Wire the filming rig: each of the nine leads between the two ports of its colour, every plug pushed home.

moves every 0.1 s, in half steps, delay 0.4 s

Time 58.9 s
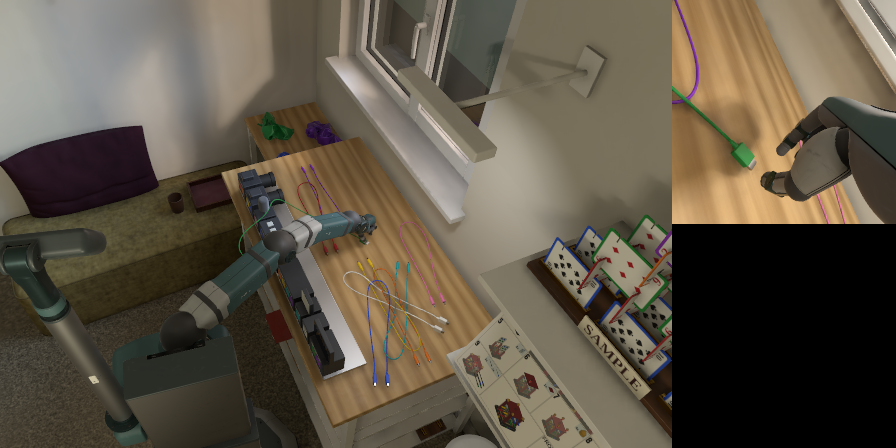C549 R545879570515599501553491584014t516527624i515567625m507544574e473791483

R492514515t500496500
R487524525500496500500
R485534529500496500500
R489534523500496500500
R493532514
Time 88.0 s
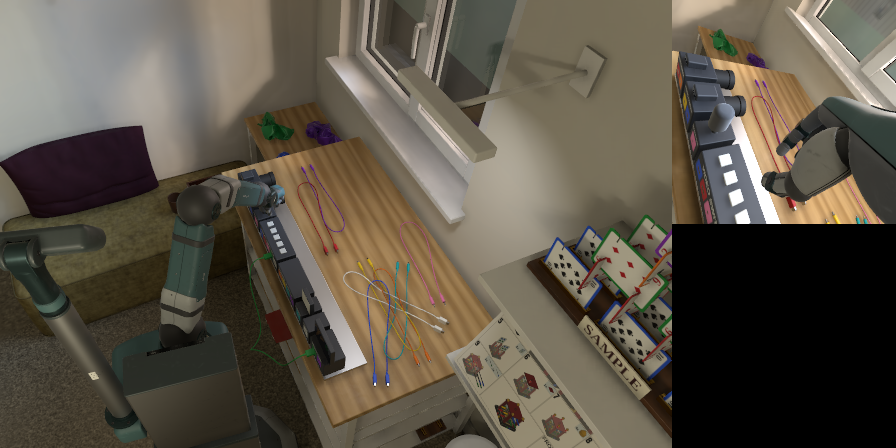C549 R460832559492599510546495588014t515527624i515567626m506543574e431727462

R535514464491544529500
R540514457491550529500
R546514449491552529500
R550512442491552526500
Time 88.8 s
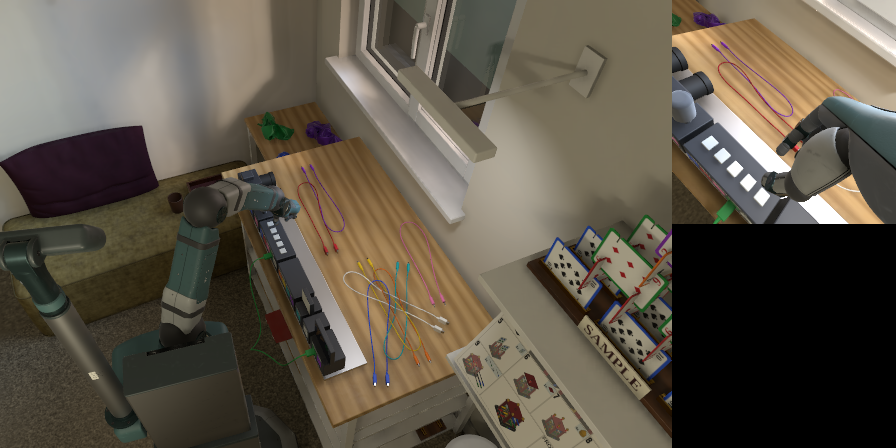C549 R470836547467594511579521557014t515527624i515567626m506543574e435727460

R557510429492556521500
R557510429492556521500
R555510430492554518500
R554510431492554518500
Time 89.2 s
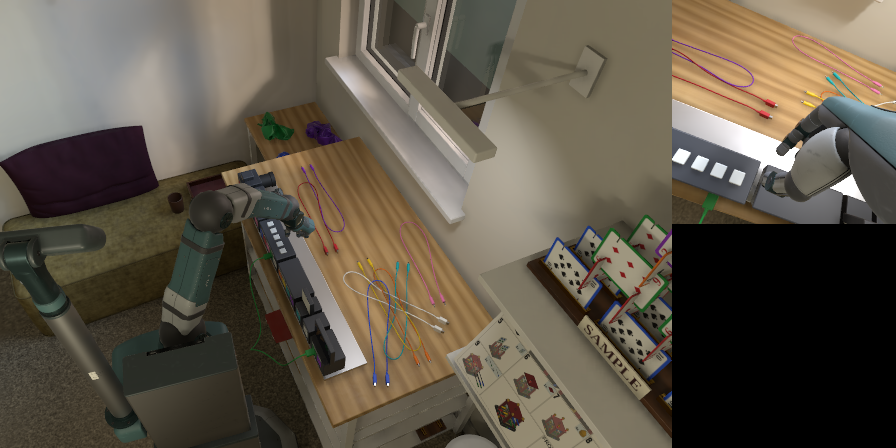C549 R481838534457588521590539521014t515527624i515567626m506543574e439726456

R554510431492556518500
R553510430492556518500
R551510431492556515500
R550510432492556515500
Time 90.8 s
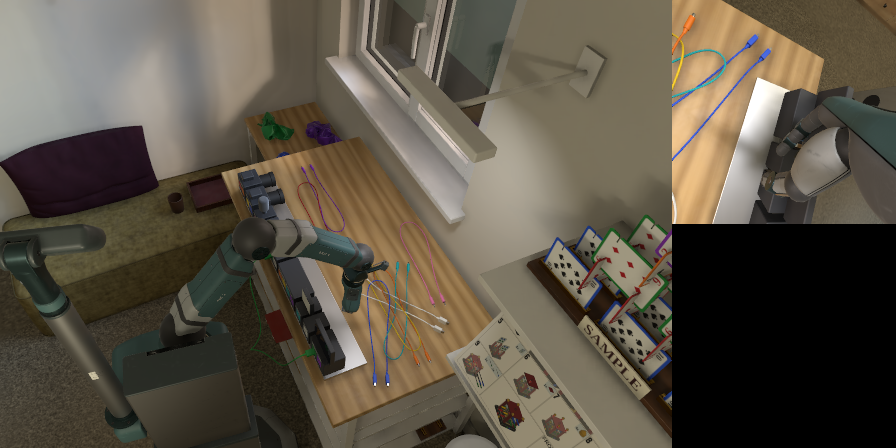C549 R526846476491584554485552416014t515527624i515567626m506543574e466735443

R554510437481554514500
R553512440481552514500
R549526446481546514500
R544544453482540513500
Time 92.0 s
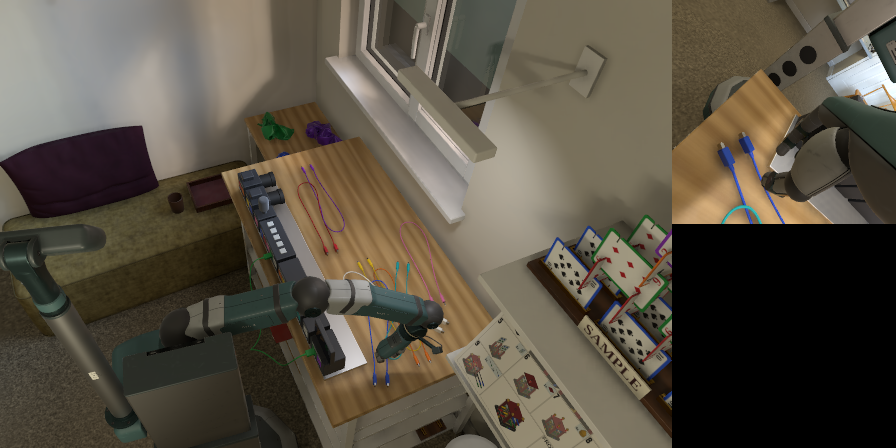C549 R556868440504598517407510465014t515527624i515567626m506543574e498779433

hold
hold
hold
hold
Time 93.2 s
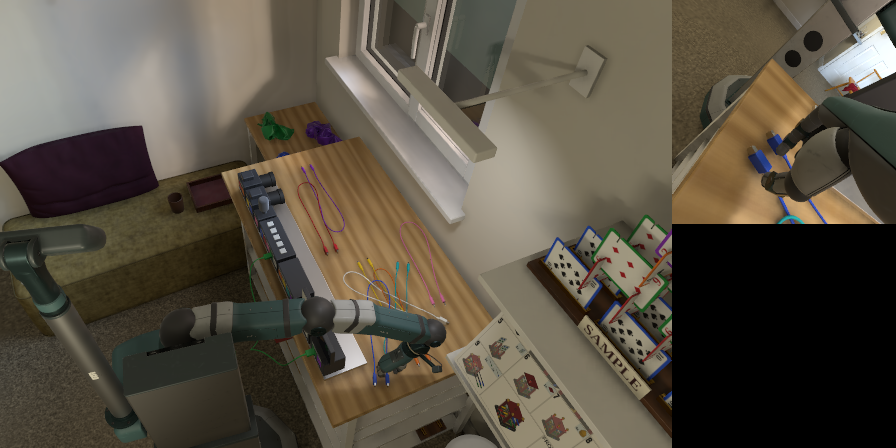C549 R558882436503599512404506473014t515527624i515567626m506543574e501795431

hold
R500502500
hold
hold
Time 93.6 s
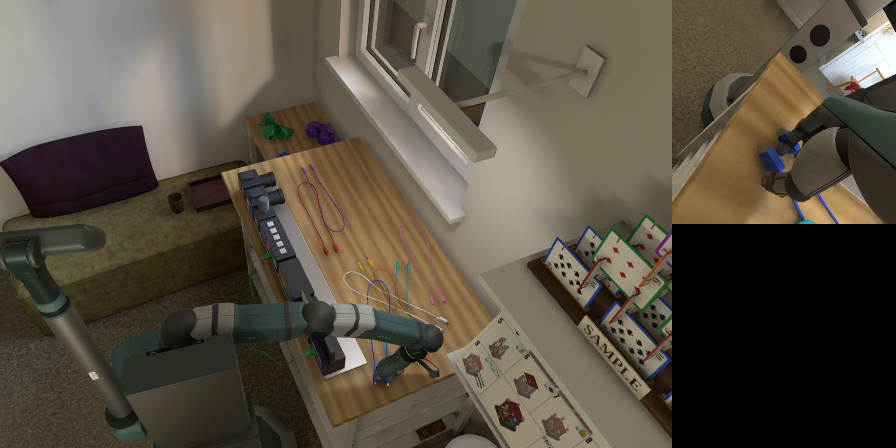C549 R557889435503599512404506473014t515527624i515567626m506543574e501799431

Rt500505500i500494500
hold
Ri500494500
Rt500504500i500494500
Rt500504500i501494500
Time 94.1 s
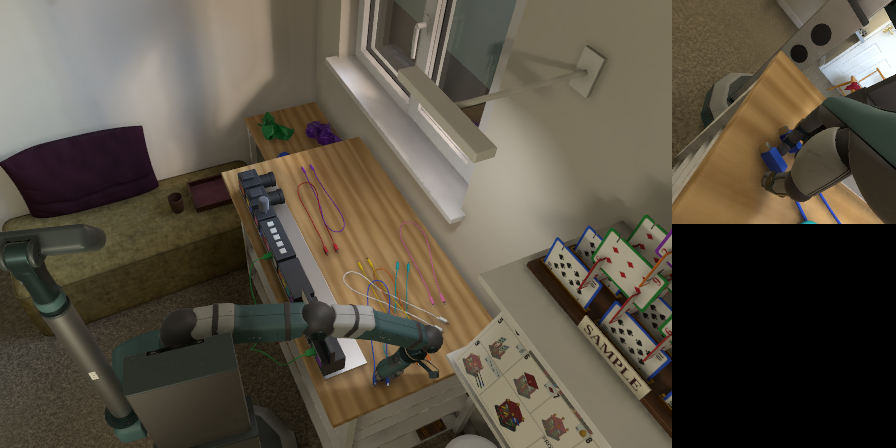C549 R557890435503599512404506473013t515527624i515567626m506543574e501800431

Rt500504500i501494500
Rt500502500
Rt501503499i501495498
Rt501506498i501492497m500500497
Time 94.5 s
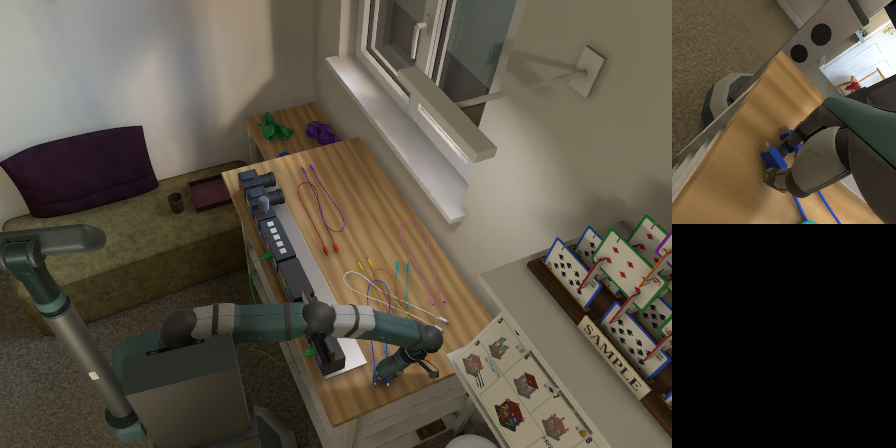C549 R557890435503599512404506473005t515532624i515561626m506543574e501800431

Ri501493497
Rt501508498i501493498m500500497
Rm500500497
Rt501508498m500500497
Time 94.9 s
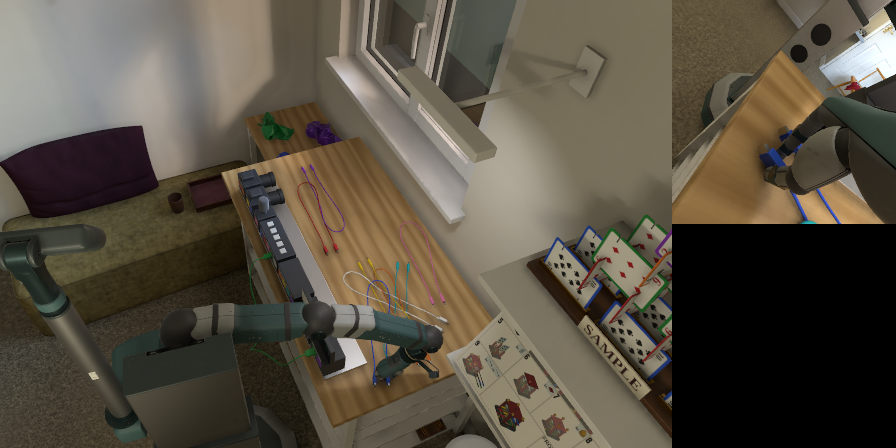C549 R557890435503599512404506473002t515533625i516557626m506543574e501799431

Rt501510497i501491497m500500497
Rt502515495i503485494m500500497
Rt502520493i503480492m500500497
Rm500500497
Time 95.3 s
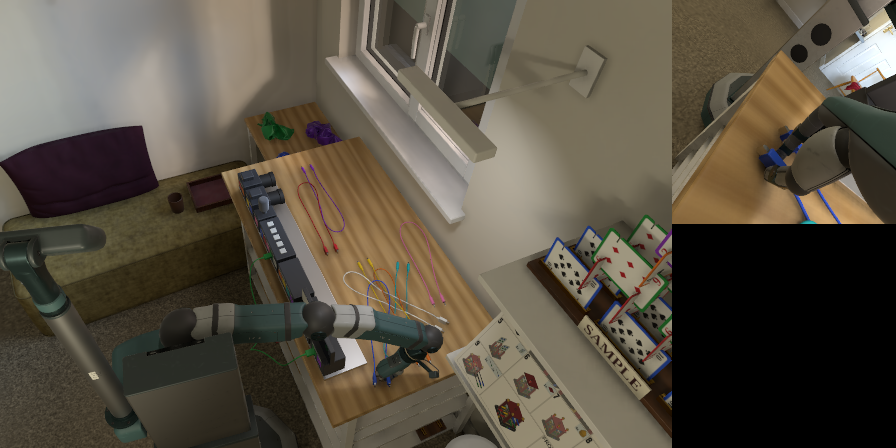C549 R557890435503599512404506473001t515534624i516556626m506544571e501800431

Rt503519493i500480491m500500497
Rt506518493
Rt510517494i495482491m500501498
Rt513517494i500481491
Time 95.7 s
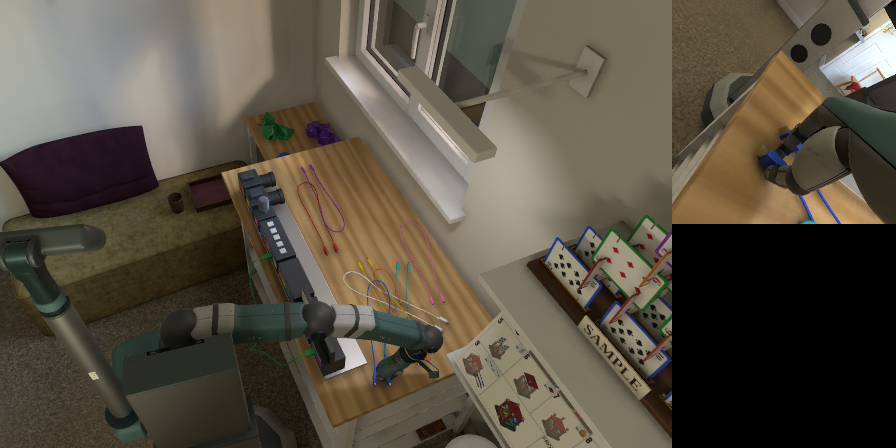C549 R557890435503599512404506473000t515535624i520555626m506544567e501799431

Ri502482492
hold
R500498500i503483493
R499492498
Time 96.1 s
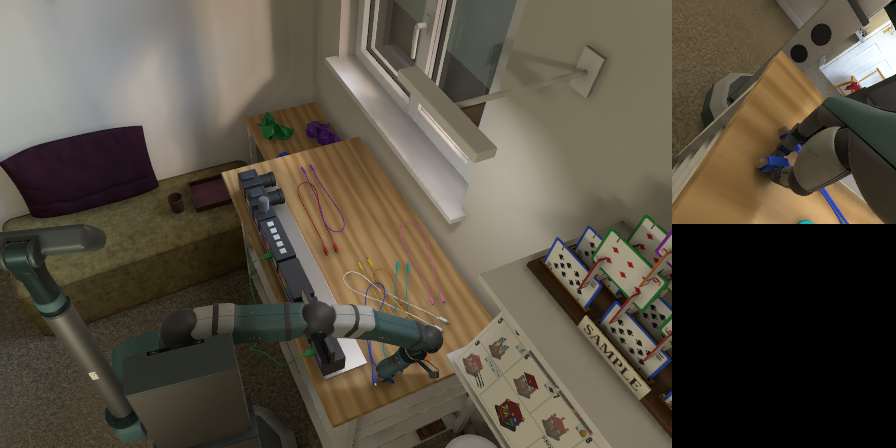C549 R557890435503599512404506473000t509537623i518554625m506544564e501800431

R496482498t503521492
R489472499
R482464497
R470458497
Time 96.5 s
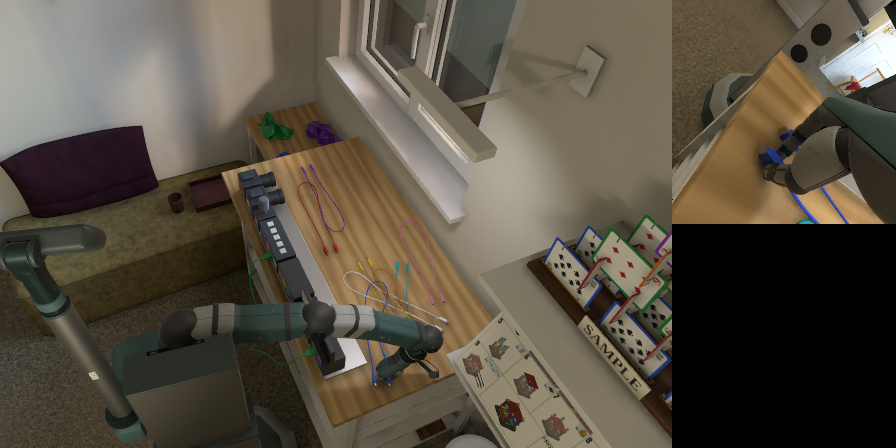C549 R557890435503599512404506473000t518534624i516555625m506545563e501799431

R463454500503496497500
R464450513508486493500t501520492i503482492
R469446525513476491500
R476444537518464487500
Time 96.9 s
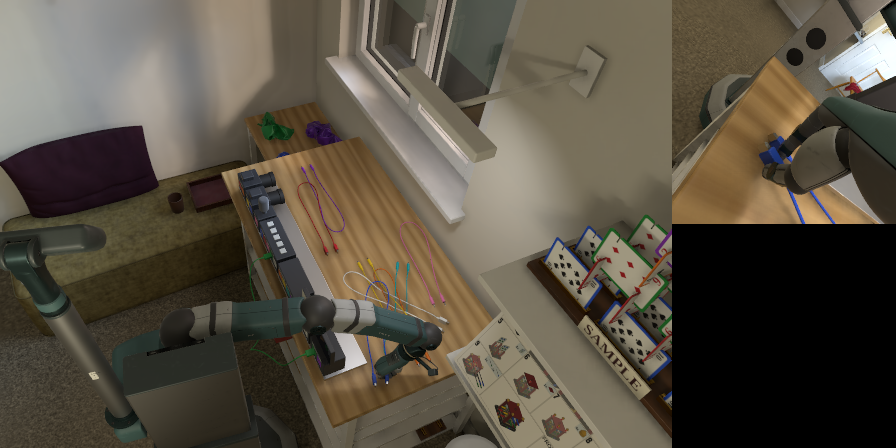C549 R555884435503599512404506473000t518535624i516555626m506545563e501790431

R483444544522456483500
R490450549521454482500
R497458548521452482500
R506470546520452480500
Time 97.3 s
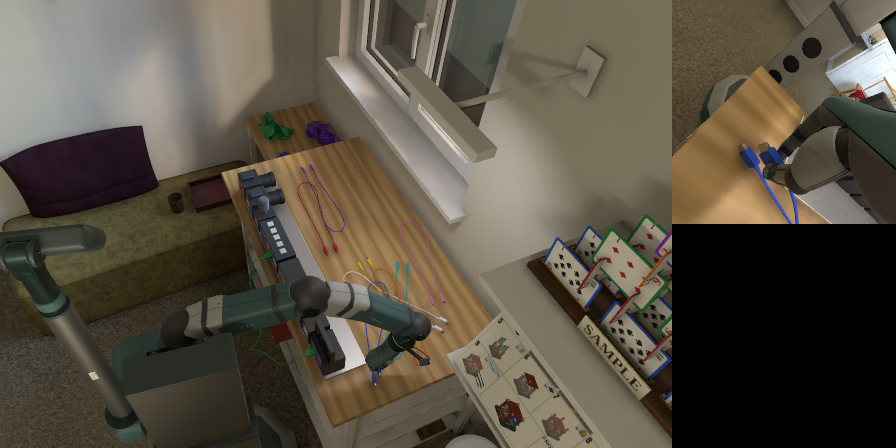C549 R548874438506598518407513465000t517535624i516555626m506545563e495770432

R511478543518452479500
R511482543517450480500
R514482543516450478500
R516482545513450478500
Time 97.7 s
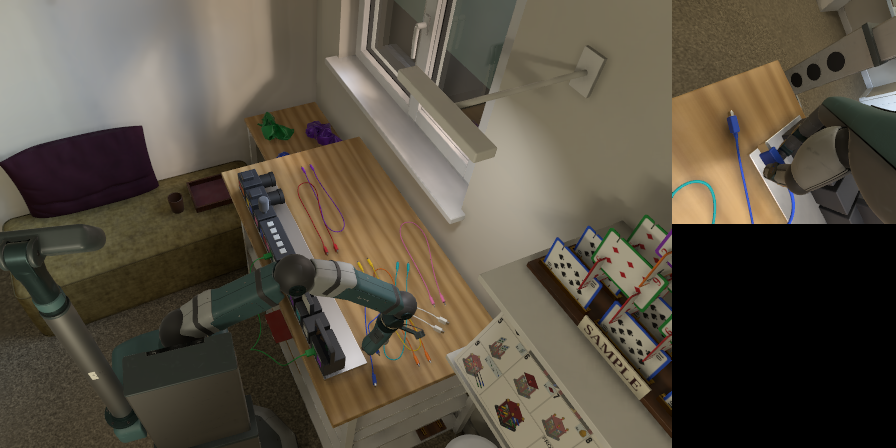C549 R546863449510593537427532440000t517536624i516556626m506545563e487754435

R516484545513450478500
R516484545510450478500t501519493i504480492
R516484545509450476500
R517482546509450476500
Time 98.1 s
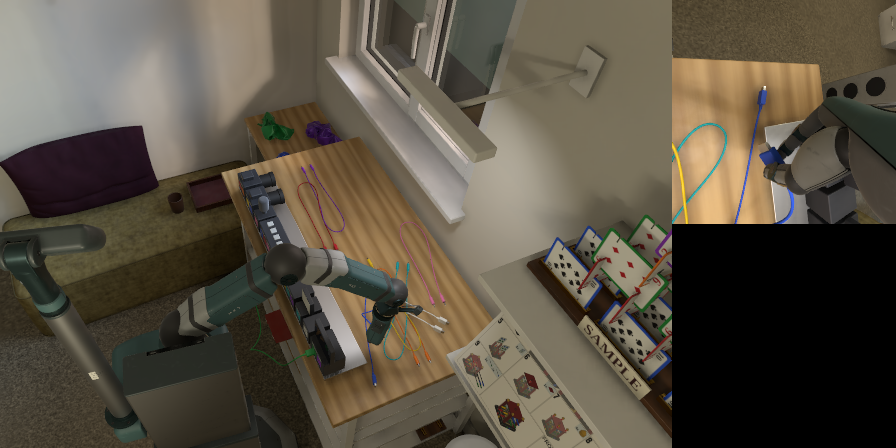C549 R548858459508585552459550424000t517536624i516556626m506545563e482748438

R517482546506450476500
R523484547504450475500
R534488545502450475500
R553494542500450473500
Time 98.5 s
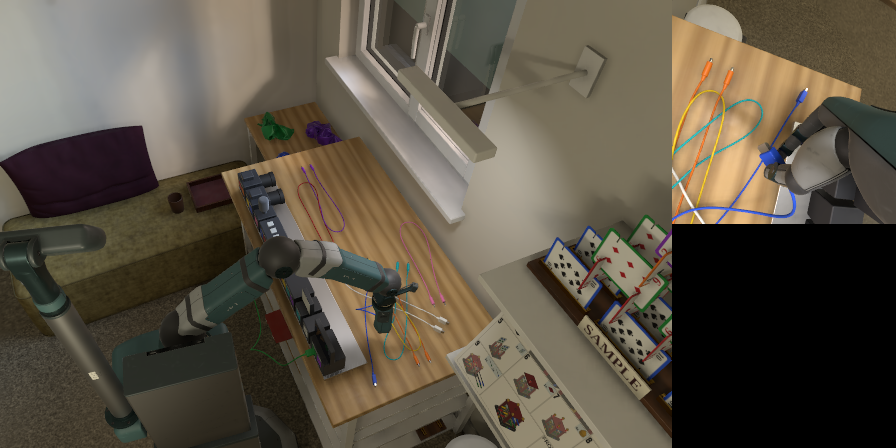C549 R551854470500580560499560420000t516536624i516556626m506545563e478745440

R571500536499452472500
R587504532496454469500
R597506532495456467500
R600508529492456467500
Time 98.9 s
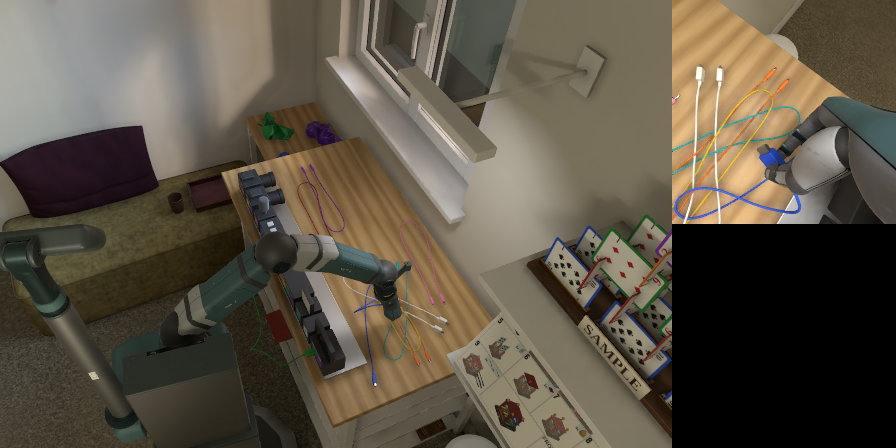C549 R555851478492579561535560427000t515536624i516556626m506545563e477744442

R599508528491456465500
R597508529488458465500
R596508530487460464500
R592508529485462465500
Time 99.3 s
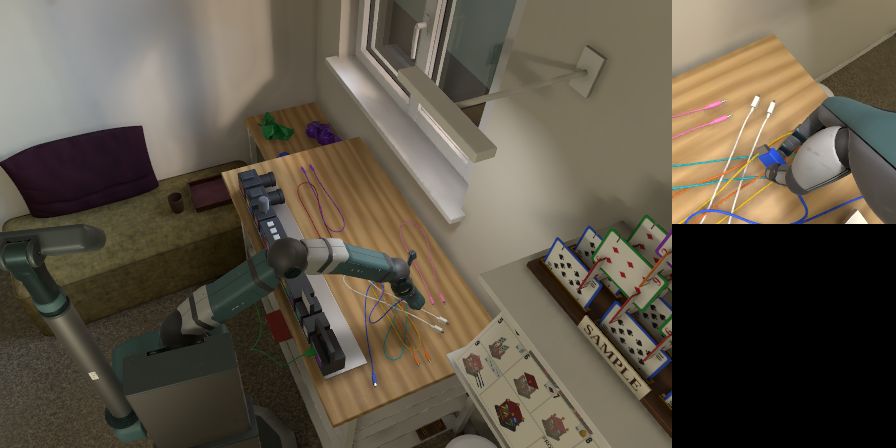C549 R571852486488582555570547446000t515536624i516556626m506545563e484754445

R581506525486468469500
R558504518490478477500
R536504511492486485500
R517502504496494493500
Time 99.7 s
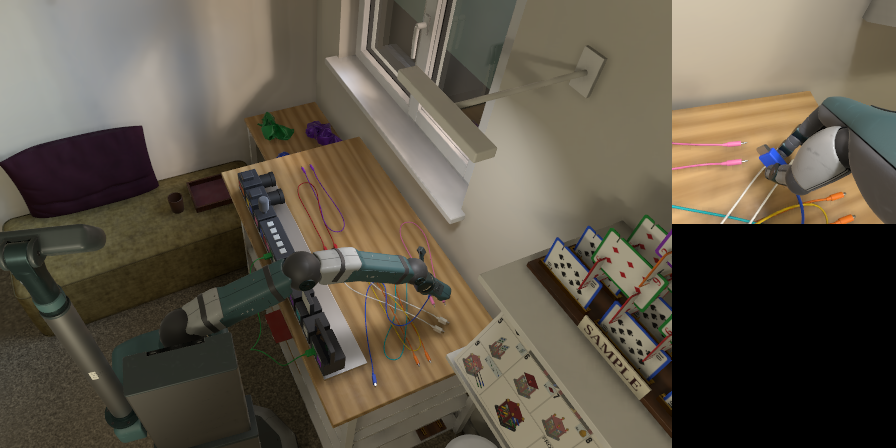C549 R595854493493590543594520473000t515536624i516556626m506545563e492771448

R506500500
hold
R500500500502500499500
hold
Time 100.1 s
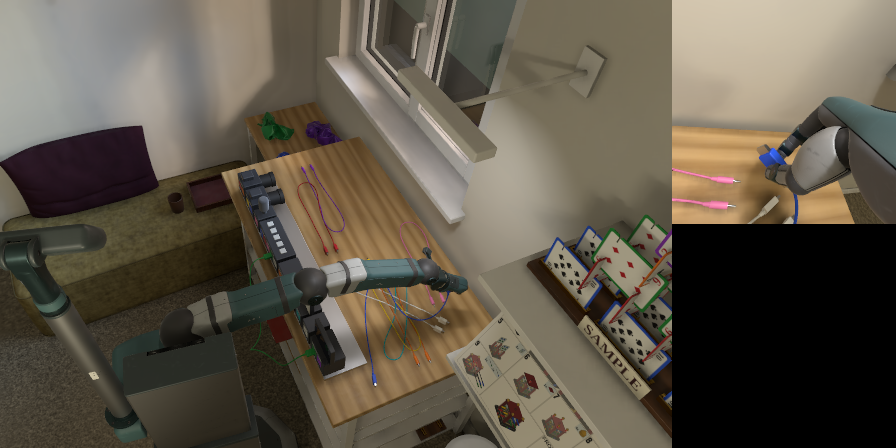C549 R608855497502594534600502491000t515536624i516556626m506545563e496790449

hold
R500500500500500500500 B501500500
B505500501
B512500503
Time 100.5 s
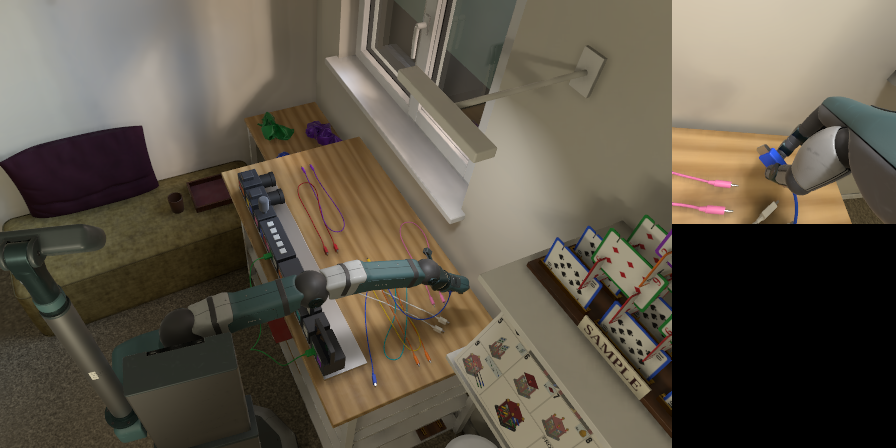C549 R609855497503594534600500491000t515536624i516556626m506545563e496791449

B520500505
B528500507
B535500508
B541500510
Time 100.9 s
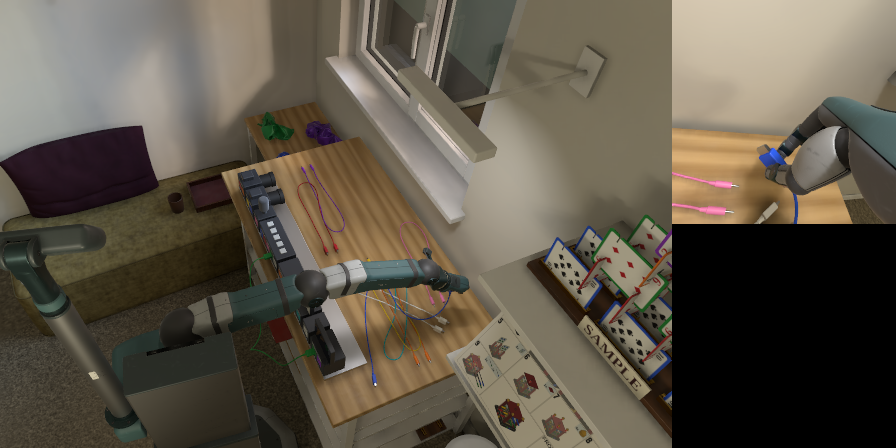C549 R609855498503594534600500491000t515536624i516556626m506545563e496791450

B547501511
B553501513
B558501512
B562501512
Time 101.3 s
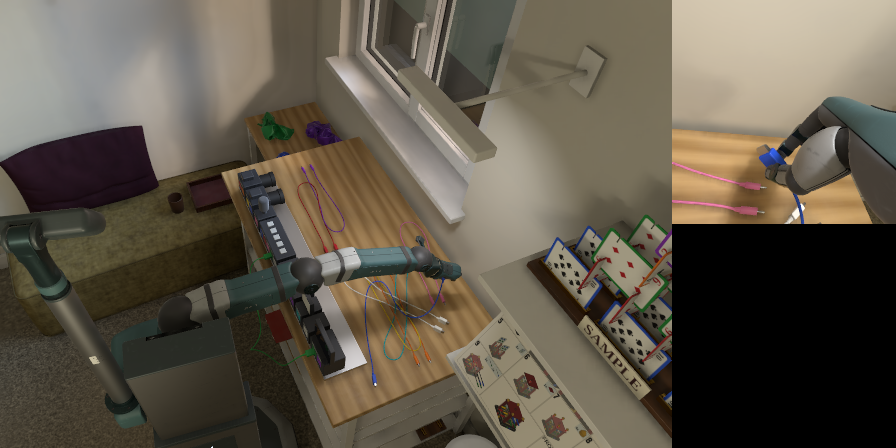C549 R604855512502594534600500493000t515536624i516556626m506545563e492791462

B565501514
B568501515
B570501515
B571501515
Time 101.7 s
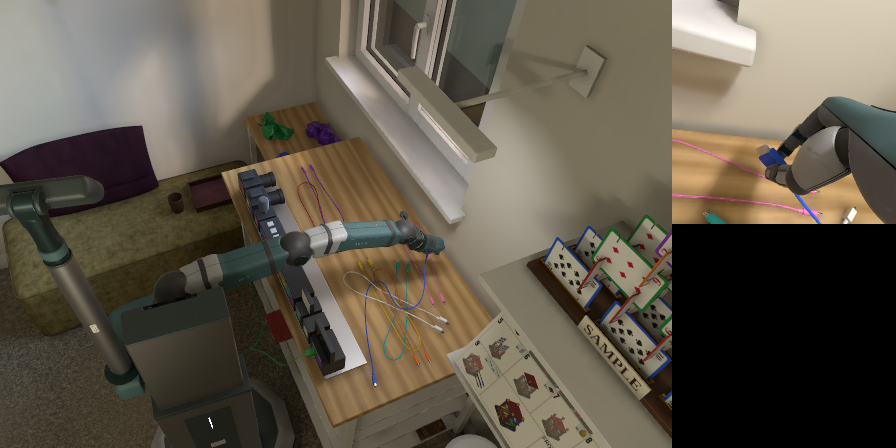C549 R593855540501594534600500497000t515536624i516556626m506545563e483791486

B572501516
Rt504518493 B571501516
B570501515
B567501515
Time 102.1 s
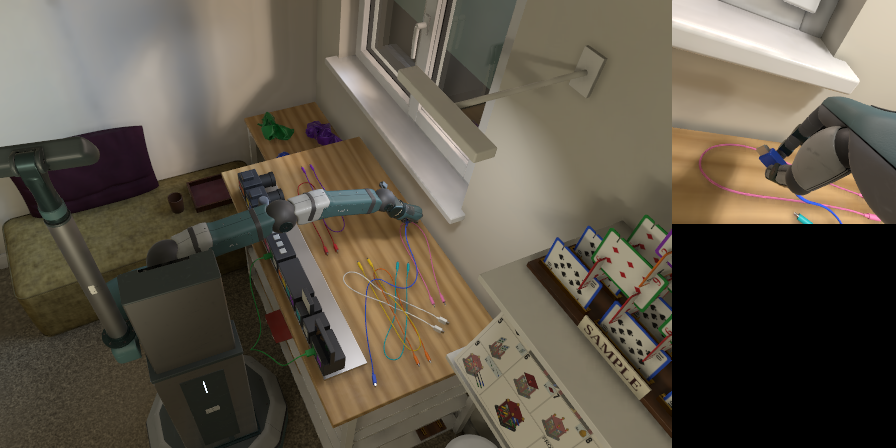C549 R577855575499594534600500501000t515536624i516556626m506545563e470791517

B565501514
B561501513
B556501512
B551501511
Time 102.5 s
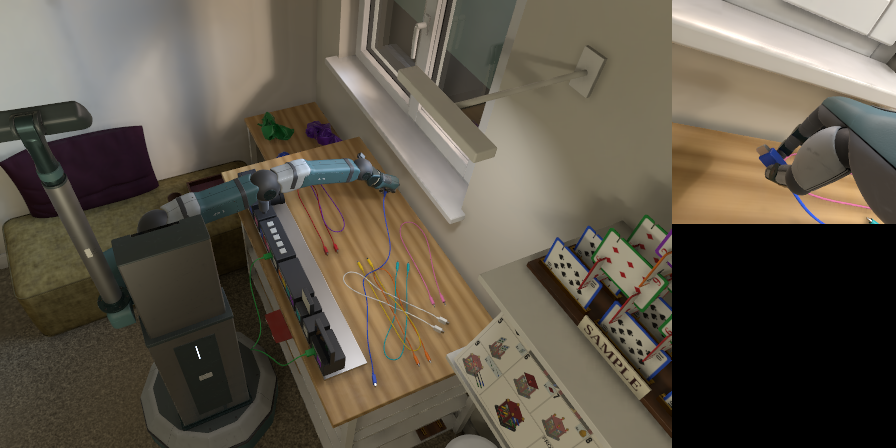C549 R559855612498594534600500506000t515536624i516556626m506545563e455791548

B546500509
B539500508
B532500508
B525500507
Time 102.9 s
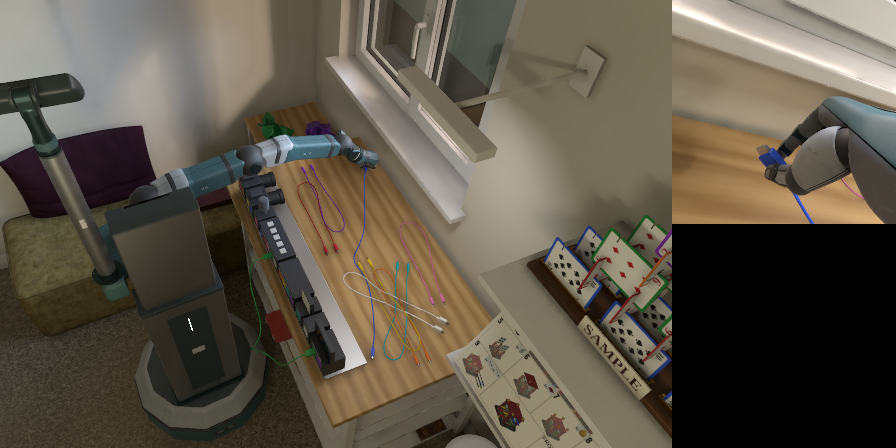C549 R542855643496594534599500510000t515536624i516556626m506545563e441791575

B518500504
B510500503
hold
hold
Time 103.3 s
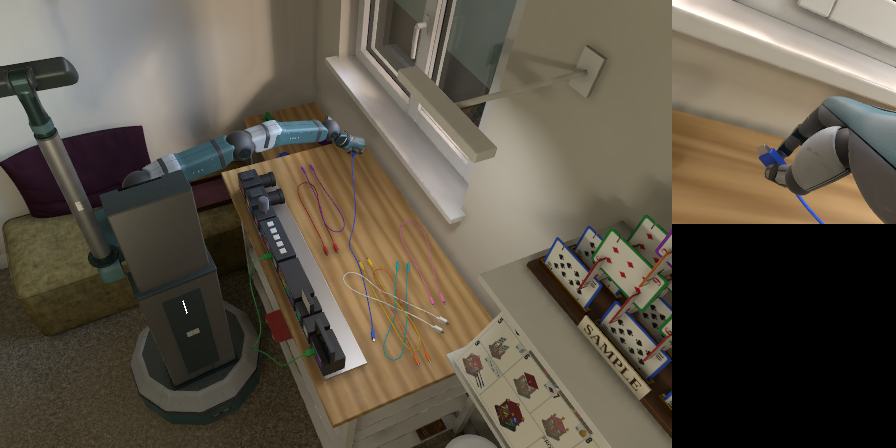C549 R532855661496594534599500512000t515536624i516556626m506545563e431791592

hold
hold
hold
hold
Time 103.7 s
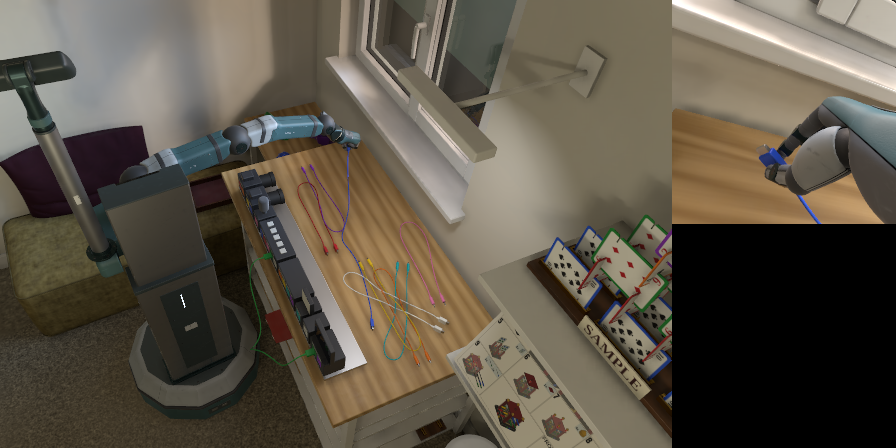C549 R527855669495594534599500513000t515536624i516556626m506545563e428791597

R498512501
R495528504
R494552508503502500500
R492572509506504500500
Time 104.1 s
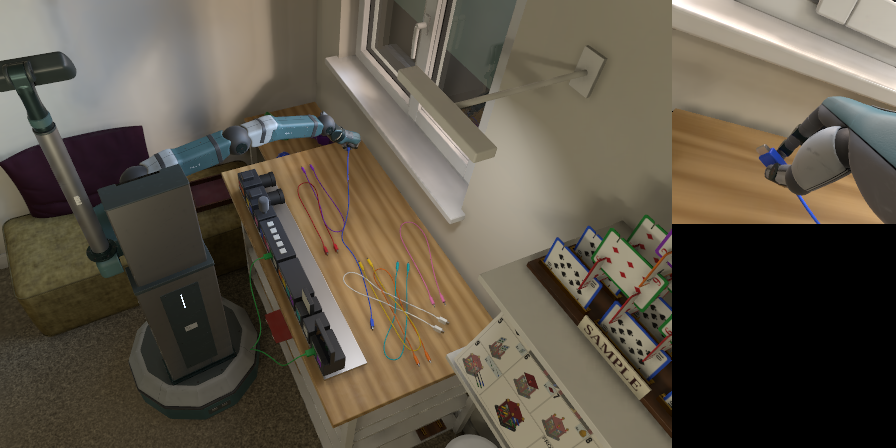C549 R527855668495594534599500514000t515536624i516556626m506545563e428791597

R491582511
R491578511503502500500
R492560509504502499500
R494538505
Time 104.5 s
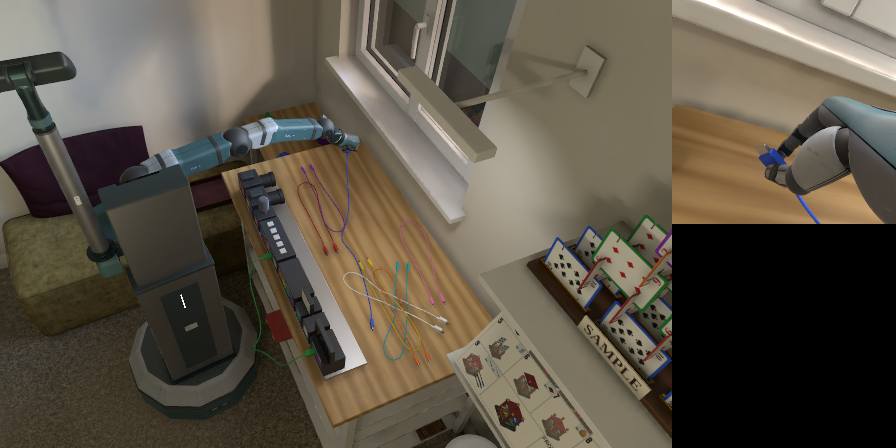C549 R526861669495594535599500513000t515536624i516556626m506545563e428794597

R497516503
R498506501
hold
hold
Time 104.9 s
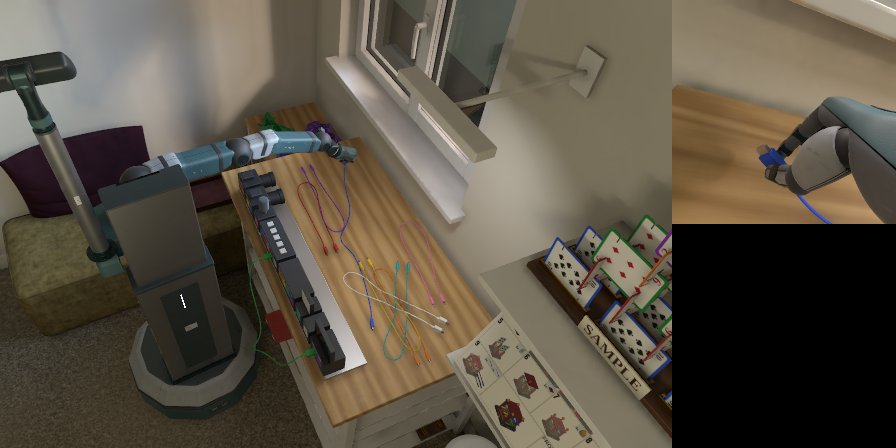C549 R524877672496593538599500511000t515536624i516556626m506545563e427806598

R500508500t504516494i503482492
R500518500t504513496i502485494
R497532497t504511497i502488495
R496538498t503509498i502490497
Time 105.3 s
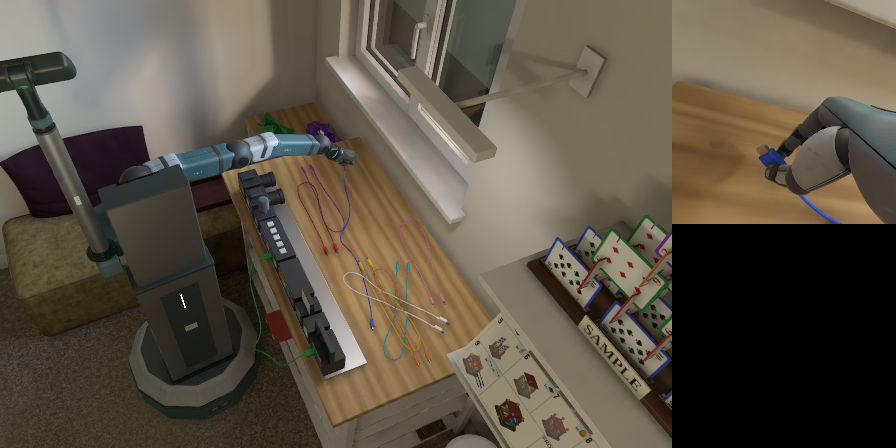C549 R524879672496592538599500511000t515536624i516556626m506545563e427808599

R495536497501502502500t502508498i501491497
R496532498503504500500i501493498
R502524499511510501500t501507498
R506516500521518500500
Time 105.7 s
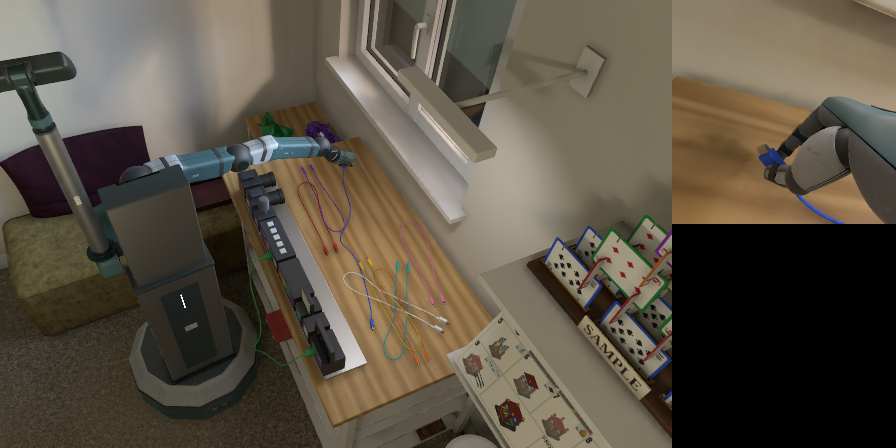C549 R524883672496592538599500511001t516535624i516555626m506545563e427812598

R506512498528524499500t500506498i501493498m500500501
R503510495534526499500i501494498
R499510493536526498500m500500502
R499512493537524497500
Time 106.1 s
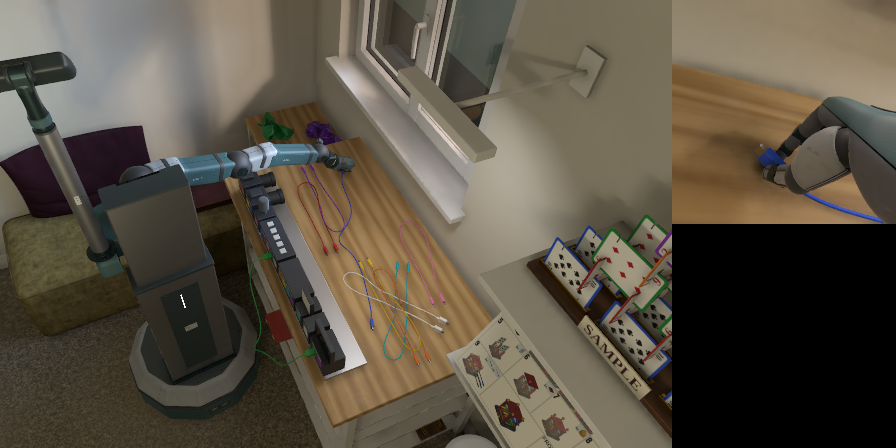C549 R523889672497591542600500508001t517534625i516556626m506545563e426818598

R498512494539522495500
R498512494539518493500
R498512494539516493500
R499512496539514493500t499507499m500499501
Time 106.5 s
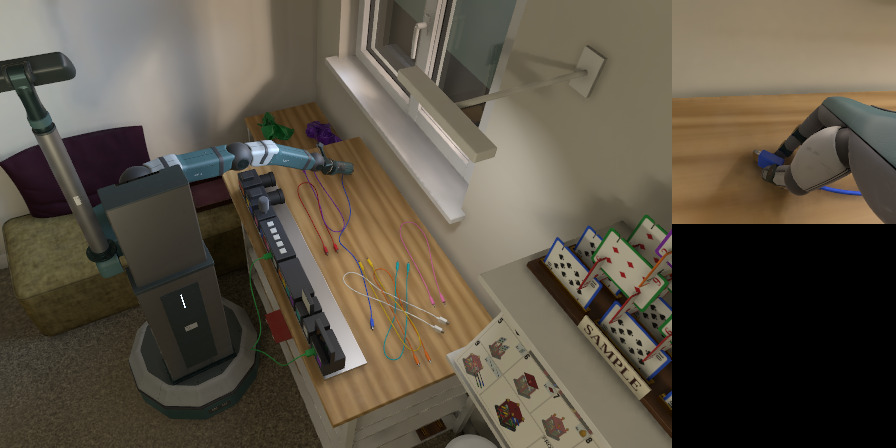C549 R524890672507578562599499489002t517533625i516555626m506545564e427808598

R499510496533510492500
R500508497523506493500
R500506497513504497500
hold
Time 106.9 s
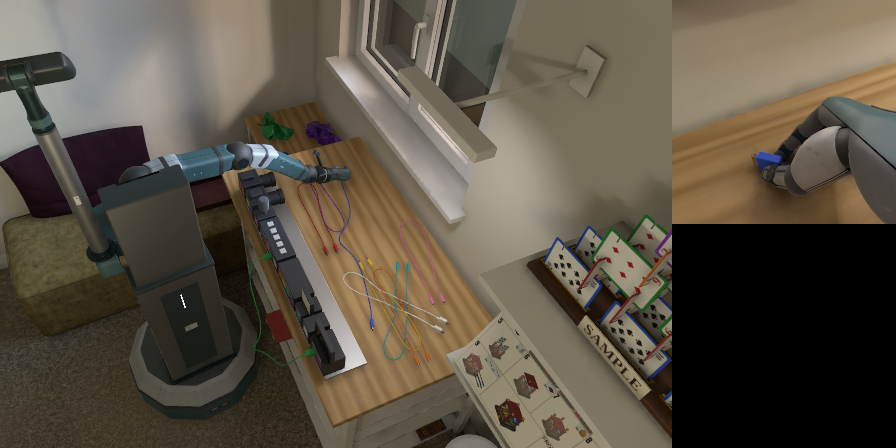C549 R524891671521557579597499475002t517533625i516555625m506545565e427809598

R500504500500500500500i501494498
hold
Rt498510497i501492497
Rt499516495i502486495
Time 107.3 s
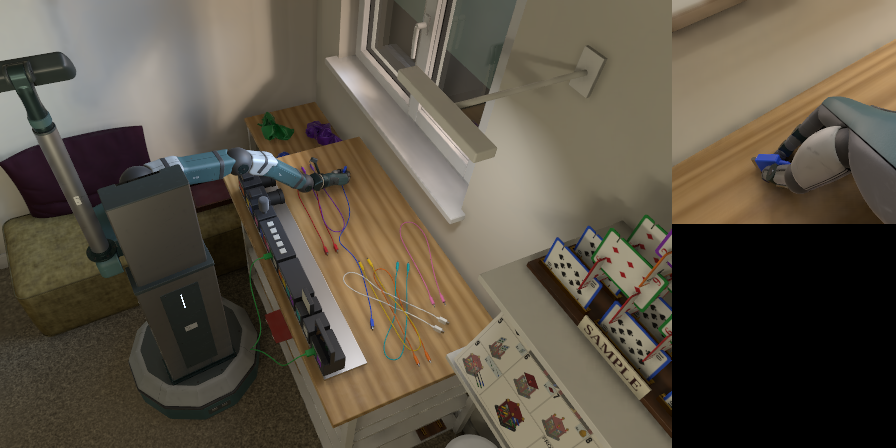C549 R525891671528541587595500470001t517533625i516555626m506544566e427815597

Rt500522492i503480492m500501499
Rm500501498
Rt500522492i503480491
R502502499i500480491m500500498
hold
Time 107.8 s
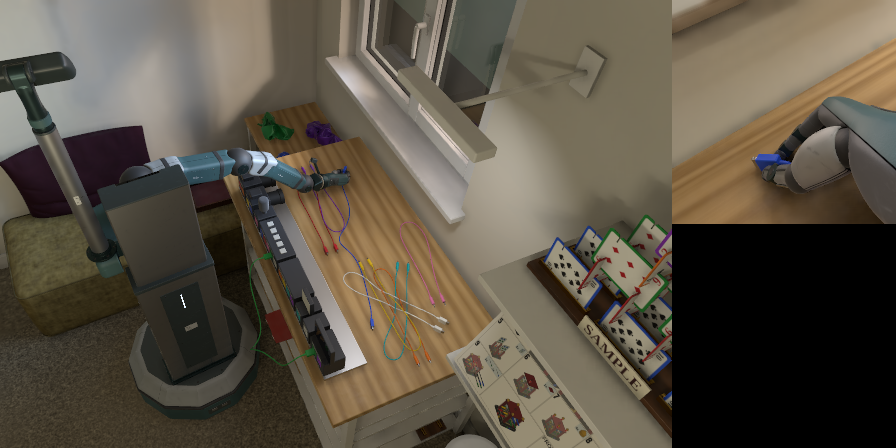C549 R524891671528540587595500470001t517533625i516555625m506544566e427815597

hold
R500496500
R500488500
R499472498
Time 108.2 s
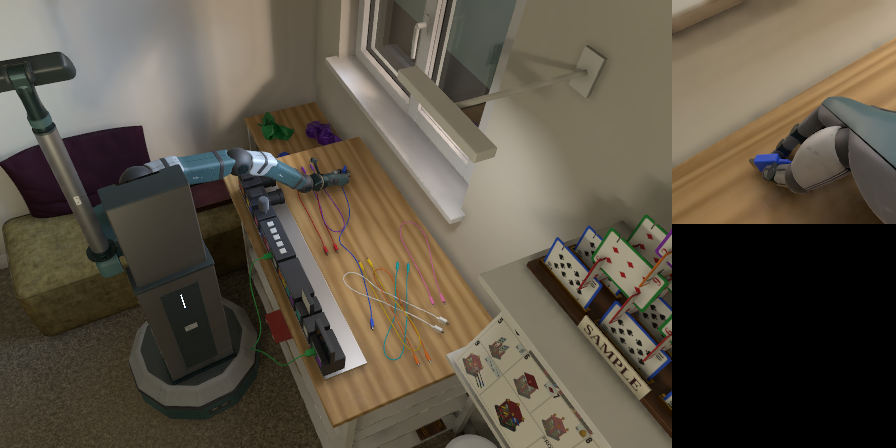C549 R524891671528540587595500470000t517534625i519554626m506545564e427815597

R493458495503502503500
R482438489507504508500
R470424481511506512500
R456414475516508518500
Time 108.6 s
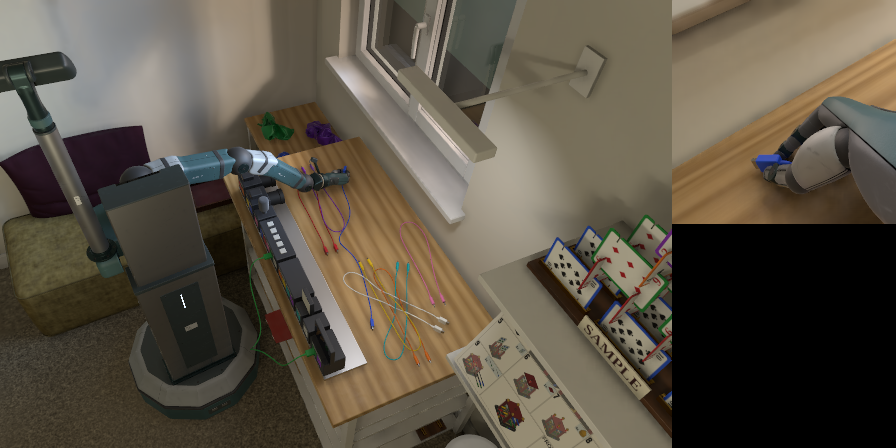C549 R525891671528540587595500470000t516534625i516554626m506545563e427813597

R448416471521510524500
R445430471528514529500
R446448472532516533500
R449462475533518538500
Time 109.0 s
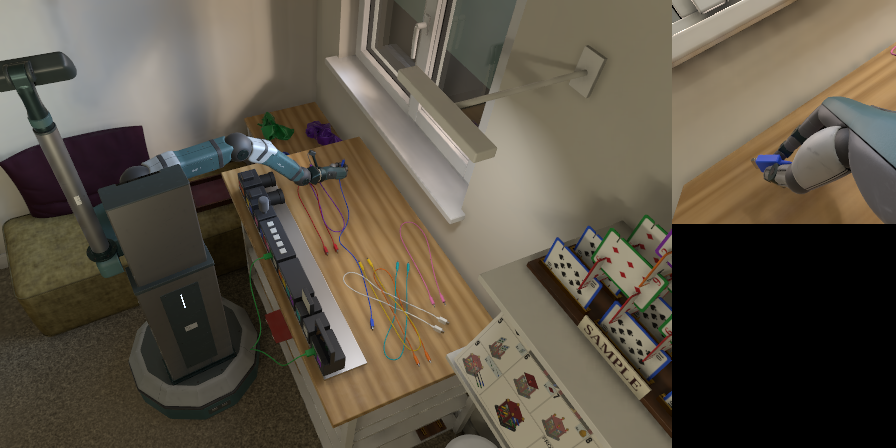C549 R521878669528538588594506467000t516534625i516554626m506545563e428795598

R448470477534520539500
R448474477536522541500
R448474477534524539500
R449472475534524539500
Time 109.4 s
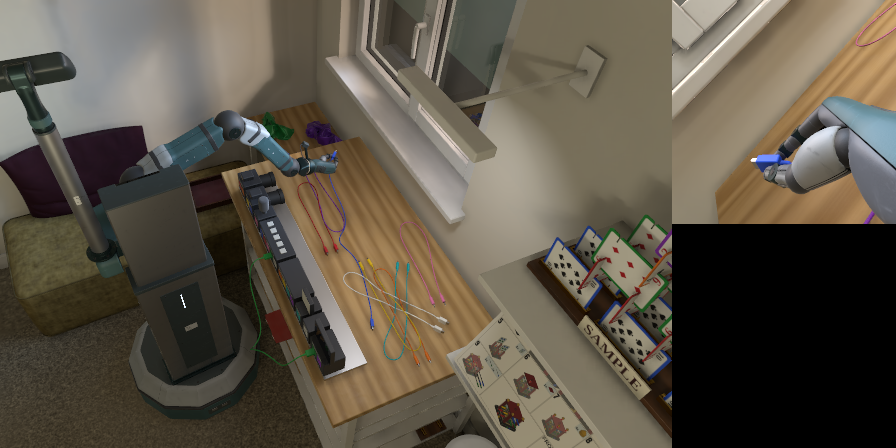C549 R510863662531526592587532462000t515534625i516554626m506545563e423772596

R448470477532526539500
R446466475529524536500
R443460475525520531500
R442452474518516524500
